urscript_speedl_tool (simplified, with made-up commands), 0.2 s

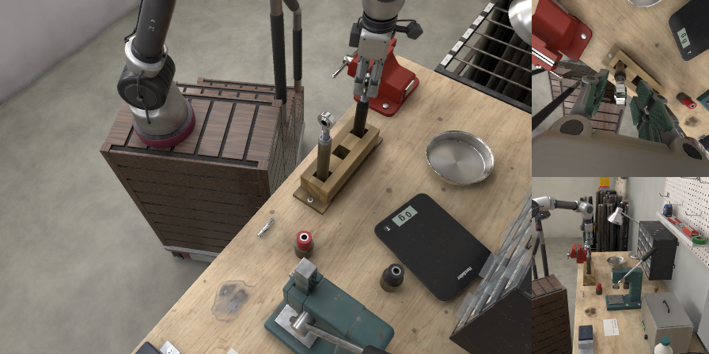R 174 698 681, -1 100 0, -28 -1 -96, 48. Camera 950, -6 84 53, 100 7 0

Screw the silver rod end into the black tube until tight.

speedl(in_tool([0.001, -0.002, 0.000, 0.00, 0.00, -0.02]), a=5)
rq_move(233)
